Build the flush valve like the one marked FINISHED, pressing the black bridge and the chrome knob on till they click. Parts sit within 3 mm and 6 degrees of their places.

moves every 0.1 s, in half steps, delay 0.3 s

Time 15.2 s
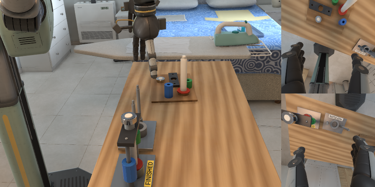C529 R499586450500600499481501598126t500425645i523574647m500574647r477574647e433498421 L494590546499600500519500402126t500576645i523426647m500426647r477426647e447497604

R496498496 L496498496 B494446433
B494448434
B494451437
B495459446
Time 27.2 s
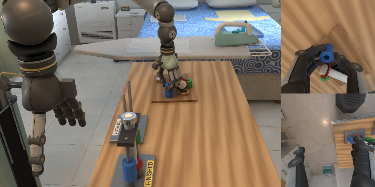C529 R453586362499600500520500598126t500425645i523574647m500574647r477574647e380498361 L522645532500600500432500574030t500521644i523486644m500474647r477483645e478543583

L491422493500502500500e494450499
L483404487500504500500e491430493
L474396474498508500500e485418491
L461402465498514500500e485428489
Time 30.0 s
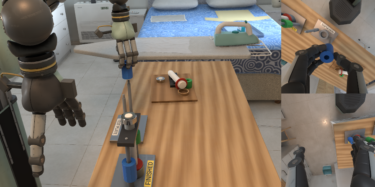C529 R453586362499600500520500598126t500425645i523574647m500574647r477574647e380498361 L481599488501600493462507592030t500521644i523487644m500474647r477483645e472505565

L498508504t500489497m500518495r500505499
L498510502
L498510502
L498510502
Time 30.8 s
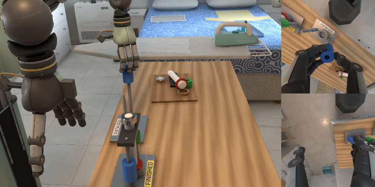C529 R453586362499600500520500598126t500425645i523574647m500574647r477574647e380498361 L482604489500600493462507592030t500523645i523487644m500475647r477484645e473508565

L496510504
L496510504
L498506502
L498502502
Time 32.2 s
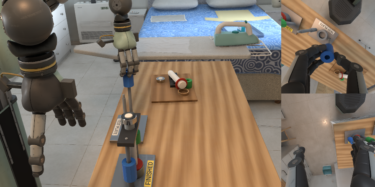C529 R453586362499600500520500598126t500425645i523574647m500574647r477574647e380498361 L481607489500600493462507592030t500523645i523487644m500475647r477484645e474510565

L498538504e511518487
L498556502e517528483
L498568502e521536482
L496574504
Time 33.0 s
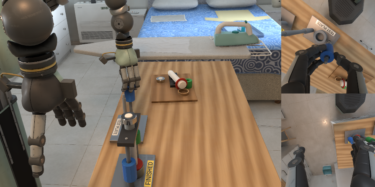C529 R453586362499600500520500598126t500425645i523574647m500574647r477574647e380498361 L482626489500600493462507592030t500522645i523487644m500475647r477484645e480521561

L498526504
hold
L499502506
hold
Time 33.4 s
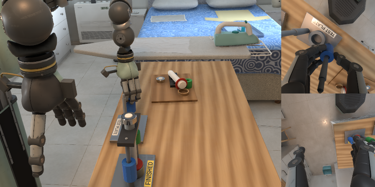C529 R453586362499600500520500598126t500425645i523574647m500574647r477574647e380498361 L481635489500600493462507592030t500522645i523487644m500475647r477484645e482526559

hold
L498502504t500494498m500509497r500502499
Lt500501500m500501500r500501500
L498502504i500499500m500499500r500499500
L498502504t500501500
Lt500501500i500498500m500499500r500499500e500498494
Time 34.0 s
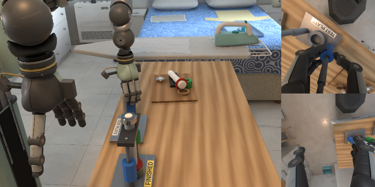C529 R453586362499600500520500598126t500425645i523574647m500574647r477574647e380498361 L481636489500600493462507592030t500522645i523487644m500474647r477484645e482527559

L498498504t500502500i500498500r500499500
L498480502t500505500i500494501m500496500r500494500
L500460506500498500500t500509500i500487501m500493499r500488500
L516444519500492500500t500511500i500483502m500491499r500485501
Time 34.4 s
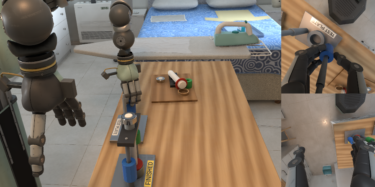C529 R453586362499600500520500598126t500425645i523574647m500574647r477574647e380498361 L482637489500600493462507592034t500523645i523486644m500472648r477482646e482527559

L531438536500484502500t500513500i500482502m500490499r500485501
L546444548502474502500t500512500i500485501m500492499r500487500e480470544
L557456557502468502500r500492500e480478544
L561464561502464502500m500499500e482488544
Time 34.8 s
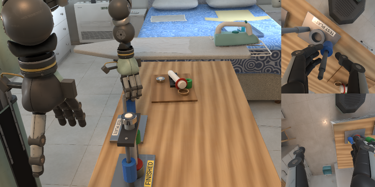C529 R453586362499600500520500598126t500425645i523574647m500574647r477574647e380498361 L483630491500600493460506591046t500530645i523475645m500466647r477473646e481523562

L561468563502464502500m500501500e483494542
L562468565502464502500e485494535
L559468563502466502500e486494529
L561466563502464502500e488494523
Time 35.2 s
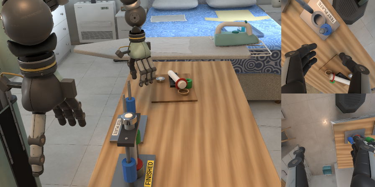C529 R453586362499600500520500598126t500425645i523574647m500574647r477574647e380498361 L495620502500600494440505580064t500541645i523461646m500459646r477461646e476518573

L561468563502464502500e489494517
L561468563502464500500
L561468563502464500500
L562472565502464502500
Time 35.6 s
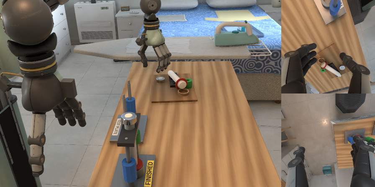C529 R453586362499600500520500598126t500425645i523574647m500574647r477574647e380498361 L508613516500600495421502561064t500541645i523461646m500460646r477461646e472517580

L563478563502464502500
L563490563502464500500
L564504565504464500500e512508481
L559524561504466500500
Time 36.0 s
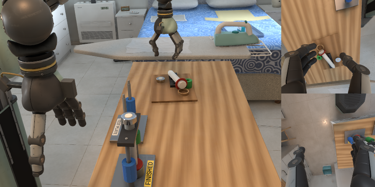C529 R453586362499600500520500598126t500425645i523574647m500574647r477574647e380498361 L522606529500600497407501537064t500542645i523461646m500460646r477461646e471516583

L555540556502466500500
L546560546502464500500
L535574537502464498500
L524584528502468498500
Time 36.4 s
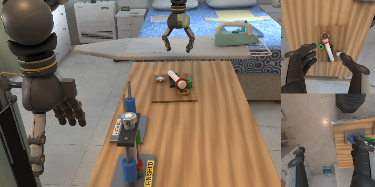C529 R453586362500600500520500598126t500425645i523574647m500574647r477574647e380498361 L536607543499600499401500511064t500542645i523461646m500460646r477461646e473519580

L516588519502474498500
L509588511500484498500
L504588506
L502568504
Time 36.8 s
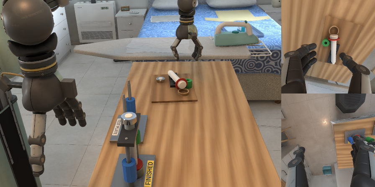C529 R453586362499600500520500598126t500425645i523574647m500574647r477574647e380498361 L545623551499600500401499485064t500542645i523461646m500460646r477461646e478530578

L498544502
L498518500
hold
L496498500
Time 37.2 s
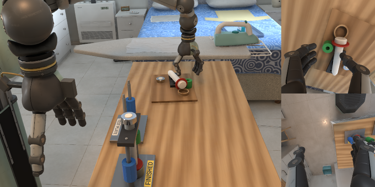C529 R453586362499600500520500598126t500425645i523574647m500574647r477574647e380498361 L546641553500600500402500478064t500542645i523461646m500460646r477461646e480541576

hold
hold
hold
L498498500
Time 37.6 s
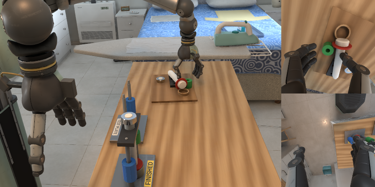C529 R453586362499600500520500598126t500425645i523574647m500574647r477574647e380498361 L546644553500600500402500478064t500542645i523461646m500460646r477461646e481542576

L498498498
hold
hold
hold
L498516500t500496500i500503500m500504500r500503500
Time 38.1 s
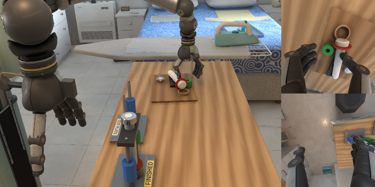C529 R453586362499600500520500598126t500425645i523574647m500574647r477574647e380498361 L546644553500600500402500478064t500542645i523461646m500460646r477461646e481542576

L500534498t500493500i500507500m500507500r500507500
L500540498t500489500i500510500m500510500r500510500e508540481
Re506500501 L502548500502500498500t500487500i500512500m500511500r500512500e507544487
L508548503t500499501i500512500m500512500r500512500
Li500511500m500512500r500512500
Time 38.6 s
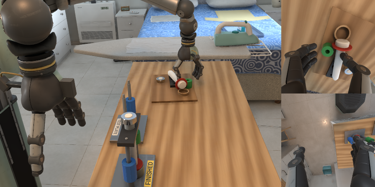C529 R453586362500600500520500598126t500425645i523574647m500574647r477574647e380498361 L546645552499600499402499478062t500542644i523463646m500462646r477463646e481544575

Li500511500m500512500r500511500
L508542503503500492500t500494502i500499500m500499500r500499500
Lt500486501i500499499m500499499r500499499
L502540504t500483501i500498499m500497500r500498499
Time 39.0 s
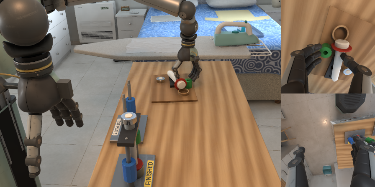C529 R452586362500600500520500598126t500425645i523574647m500574647r477574647e381498361 L546646552496600499402496478052t500546643i523477646m500477646r477478647e482547571

Lt500483501m500499500r500501499
Lt500483501i500501500
Lt500483501i500502500m500501501r500502500
Lt500483501m500501501
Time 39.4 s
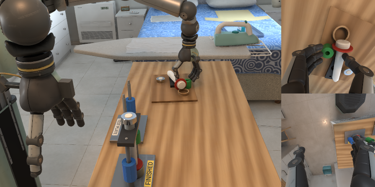C529 R452586362500600500520500598126t500425645i523574647m500574647r477574647e381498361 L545647552496600499402496479050t500546643i523478646m500478645r477479646e483548571

Lt500482500m500502500
Lt500484500i500502499m500502500r500502499
Lt500484500i500503499m500503500r500504499
Lt500488501i500502500m500501500r500502500
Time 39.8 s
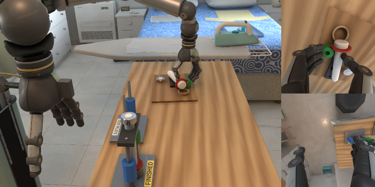C529 R452586362500600500520500598126t500425645i523574647m500574647r477574647e381498361 L545647552496600499402496479045t500542643i523480645m500480645r477480646e483548571

Lt500491502i500500501m500499501r500500501
Lt500497502i500498501m500497501r500497501
Lm500496501
Li500498500
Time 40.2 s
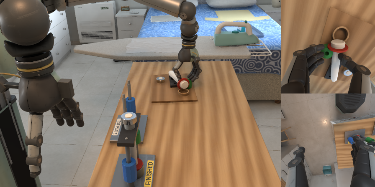C529 R452586362500600500520500598126t500425645i523574647m500574647r477574647e381498361 L546647551497600499402496478035t500535642i523482645m500482645r477483645e483548571

hold
hold
hold
hold
